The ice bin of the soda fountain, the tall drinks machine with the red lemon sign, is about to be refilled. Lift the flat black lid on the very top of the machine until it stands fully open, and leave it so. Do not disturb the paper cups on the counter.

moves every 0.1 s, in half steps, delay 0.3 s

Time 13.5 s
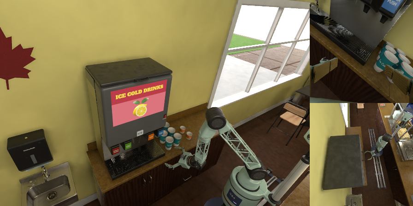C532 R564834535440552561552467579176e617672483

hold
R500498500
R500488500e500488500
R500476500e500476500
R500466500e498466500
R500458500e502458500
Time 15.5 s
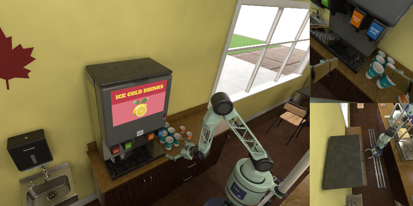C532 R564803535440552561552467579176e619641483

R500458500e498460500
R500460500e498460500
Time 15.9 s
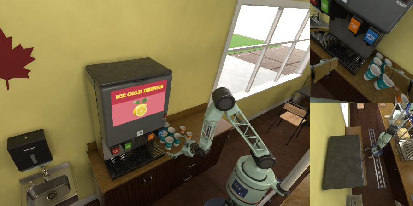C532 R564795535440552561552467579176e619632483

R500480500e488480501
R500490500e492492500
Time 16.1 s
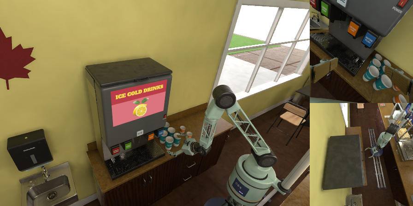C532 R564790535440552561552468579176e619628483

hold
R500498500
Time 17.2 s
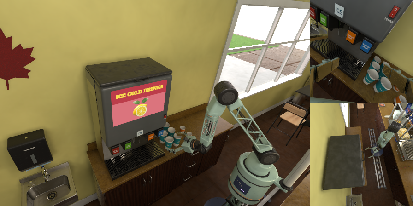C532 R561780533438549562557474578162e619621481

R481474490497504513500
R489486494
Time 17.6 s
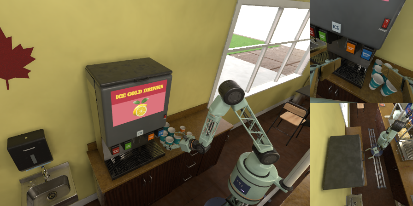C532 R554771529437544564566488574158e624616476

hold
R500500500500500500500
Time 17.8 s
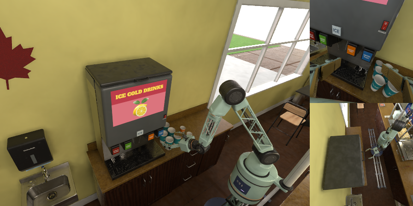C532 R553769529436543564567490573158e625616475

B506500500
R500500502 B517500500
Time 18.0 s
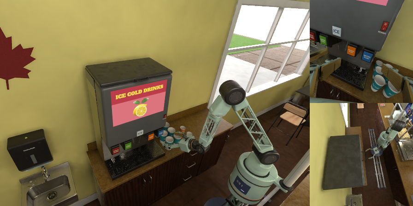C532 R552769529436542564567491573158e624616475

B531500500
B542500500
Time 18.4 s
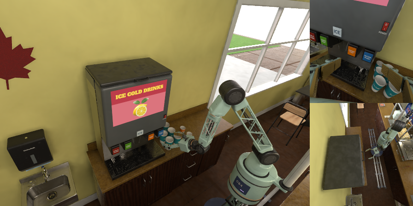C532 R551769527436542564567491574158e622616473

B562500500
B562499500
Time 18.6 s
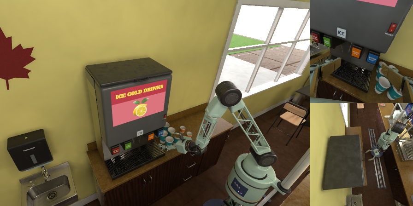C532 R543769523436542564567491574158e615616469

B559499501
B554500501
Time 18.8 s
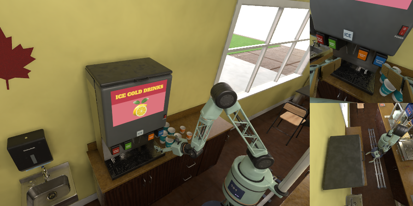C532 R533769516436542564567491574158e605616462

B547500500
B539500500
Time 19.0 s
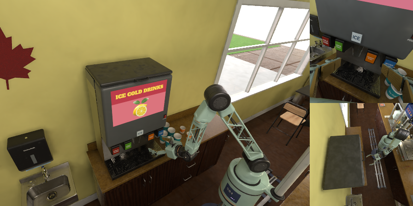C532 R522769509436542564567491573158e593616455

B527500500
B515500500
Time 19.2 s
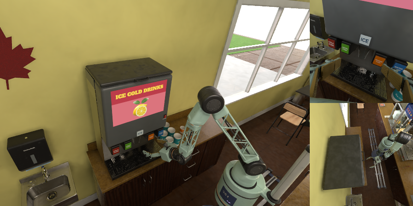C532 R511769502436542564567490573158e583616448

hold
hold
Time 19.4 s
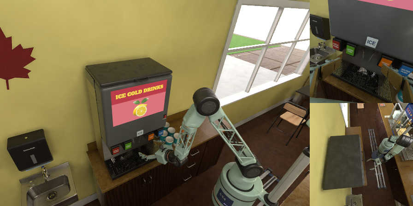C532 R504769498436542564567490573158e576616444

hold
hold
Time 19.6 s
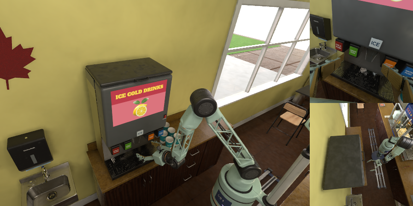C532 R501769495436542565568490573158e573616441

hold
hold
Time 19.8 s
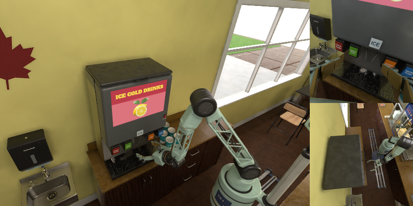C532 R501769496436542564567490573158e573616442

R500476502495502507482
R501450504491506516464
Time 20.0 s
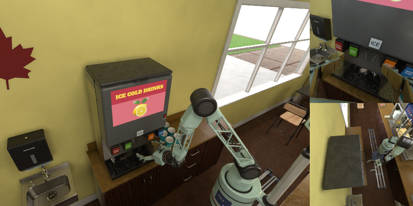C532 R501769496436542564567490573158e573616442

R505420503489508523500
R505406503486510528460
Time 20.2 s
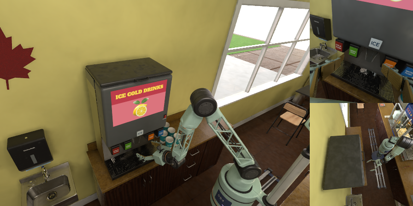C532 R501769496436542564567491573158e573616442

R505396503484512532469
R507394503484512532465
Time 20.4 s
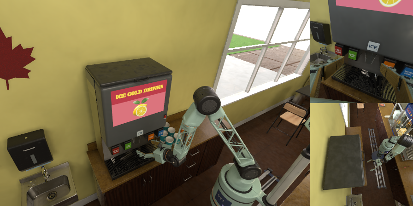C532 R501762496435540564570499572143e577613442

R504396501484510532500
R506396501484510532476
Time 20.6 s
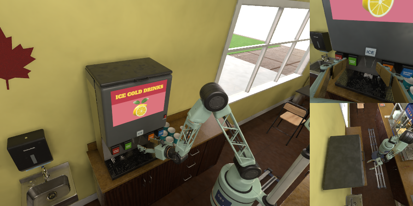C532 R502751497433537564572510569114e585607442

R506396501485512534500
R506398499487512534473
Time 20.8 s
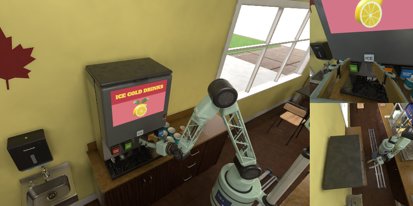C532 R502740497432533565573523565086e594601442

R506398499486512532500
R508396500484512532473
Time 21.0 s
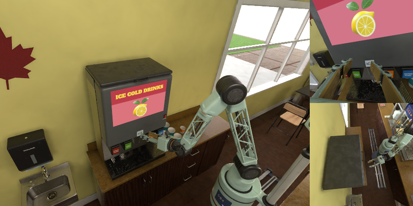C532 R503729497431530566572535560070e604596442

R508394500485512534500
R506396501487512534500
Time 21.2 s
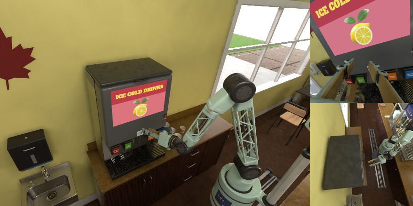C532 R504718497430525567570547554052e612592441

R505398503487512534500
R505394503487512534500
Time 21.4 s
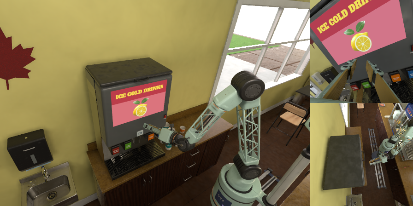C532 R505710497431523568567555549041e621588441

R505396505487510534500
R501396506485510534500
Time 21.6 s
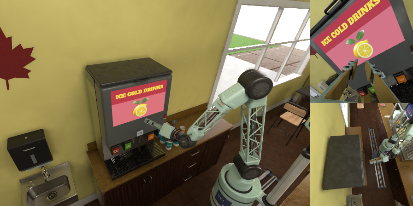C532 R505696497431518571560568541032e629585441

R502396508484512532500
R500396510486512532500
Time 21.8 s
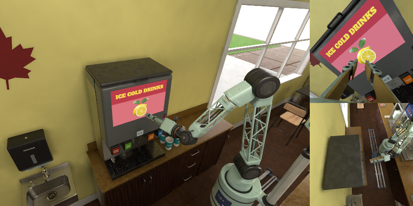C532 R506688497432515572555575536032e637583440

R499398513487512534500
R497396515487510534500
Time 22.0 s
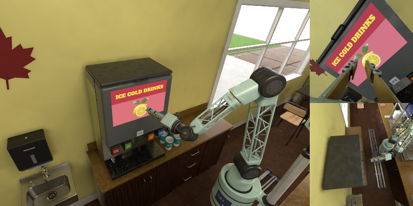C532 R506674498434511574545585527032e644581441

R496396517487510534500
R496396521487512534500
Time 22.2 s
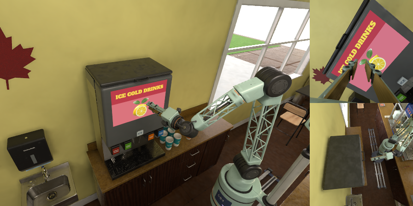C532 R506663499437508577536591520032e649580441

R493406522488512531500
R491414523490510529500
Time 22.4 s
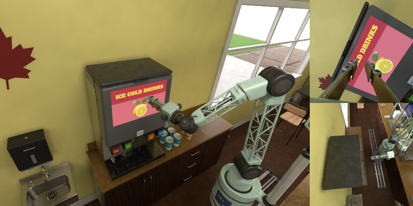C532 R506652501439506579526596513032e653579441

R492432520493506524500
R495448515496504517500
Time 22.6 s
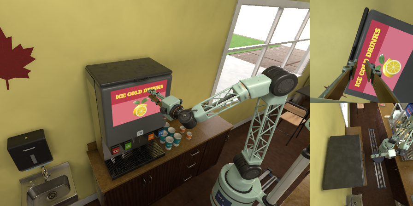C532 R506641503442504581515599506032e656579441

R495472507500502510500
hold
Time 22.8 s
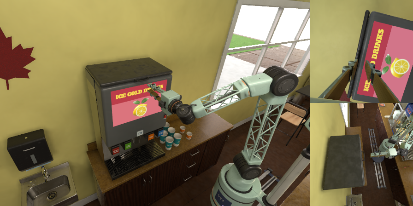C532 R505632505445502583506600501032e657579442

R500502500502500502500
hold
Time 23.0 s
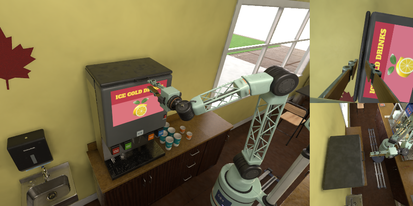C532 R504628507446501584501600499032e658579442

R498500502
R481504518
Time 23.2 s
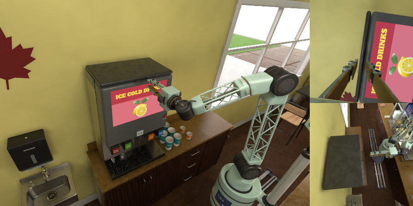C532 R504627507446501584500600499032e658579442

R465510536
R456512551
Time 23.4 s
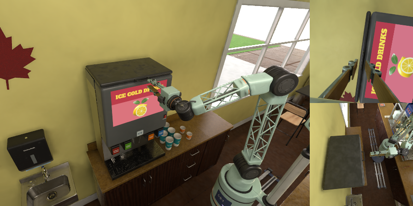C532 R504627507446500584500600500032e657579442

R458510552
R467502546
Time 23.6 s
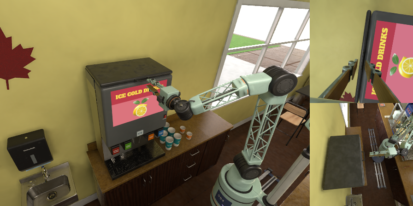C532 R502628509446500584500600500032e656579442

R475502536
R484500522
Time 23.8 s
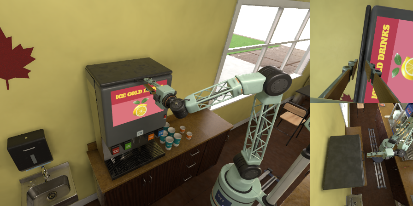C532 R497629515446500584500600500032e651580443

R492500512502498500468
R495500507
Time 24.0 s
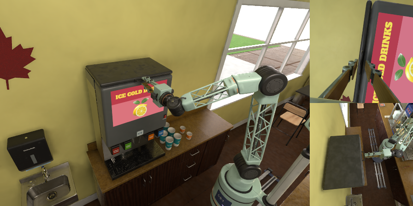C532 R493629520446500584500600500032e647581444

R497500505
hold
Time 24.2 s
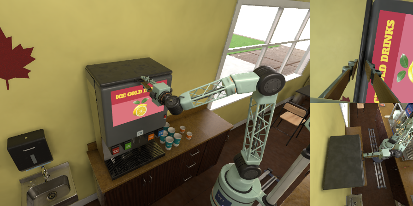C532 R492629522446500584500600500032e645581445

hold
hold
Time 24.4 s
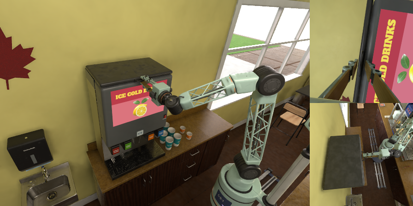C532 R492629522446500584500600501032e645581445

hold
hold
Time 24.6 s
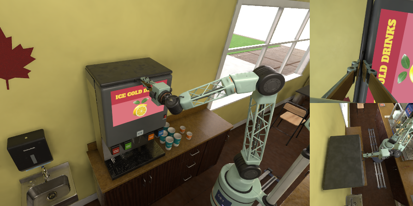C532 R492629522446500584500600501009e645581445

R500488500
R500472500
R500446500502498502500
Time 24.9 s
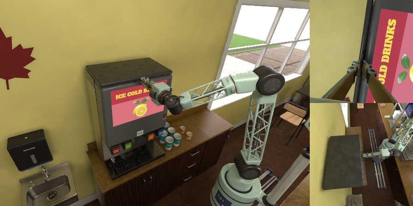C532 R492629522446500584500600501009e645581445

R498424502
R495402507505498503500
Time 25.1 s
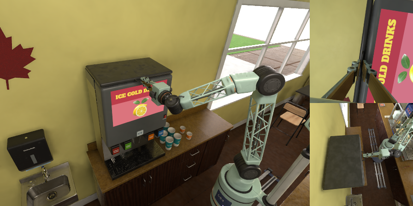C532 R492629522446500584500600500009e645581445

R492388512507496505500
R488384519
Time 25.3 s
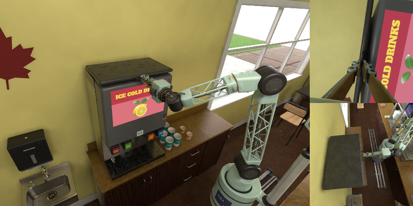C532 R492623522446500584500600500009e647581445

R485386524509496504500
R482390529509498504500
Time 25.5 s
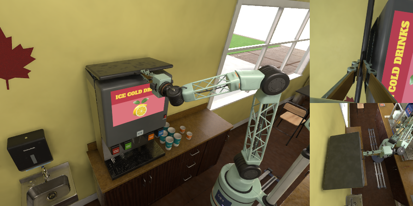C532 R491613523445500584500600500009e650580445

R479394533510496506500
R474396540510496506500
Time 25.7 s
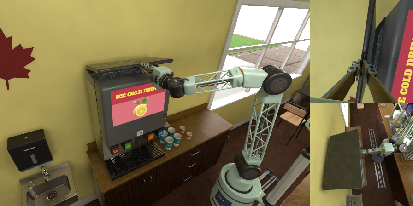C532 R490601525444500583500600500009e652580445

R471400545511496506500
R468404550511498506500
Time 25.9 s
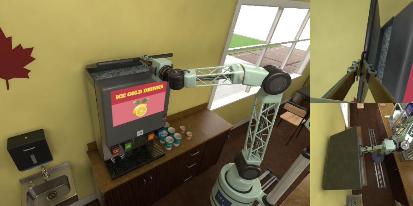C532 R488590528444499583499600501009e653580446

R466408552511498506500
R461412558511498506500
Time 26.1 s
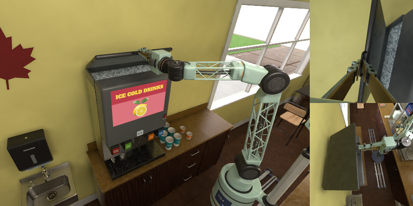C532 R485579532442498582499600501009e652580447

R458414562
R457420565511498506500
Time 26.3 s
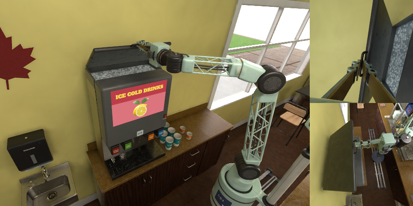C532 R482570537442497581498600502009e648580448

R454424569
R453430574513498505500
